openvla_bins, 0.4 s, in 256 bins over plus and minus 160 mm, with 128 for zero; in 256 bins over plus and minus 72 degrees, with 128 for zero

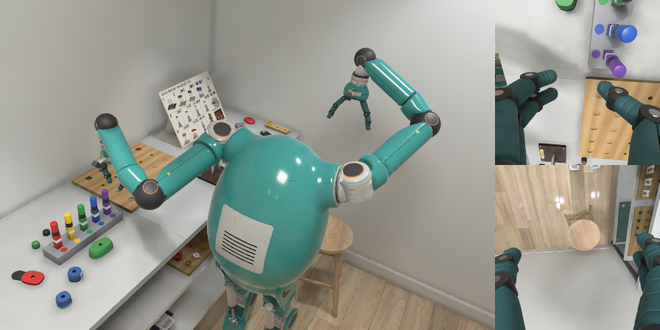R 379 -169 1539, -10 83 55, -85 -36 39, 126, tips 0 -75 146, 12 74 147, -12 74 147. L -471 62 1479, -4 84 55, -86 -30 40, 45, tips 0 32 146, 12 -31 146, -12 -31 147. Base. Camera 1896, 9 -83 -55

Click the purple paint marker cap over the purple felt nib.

done
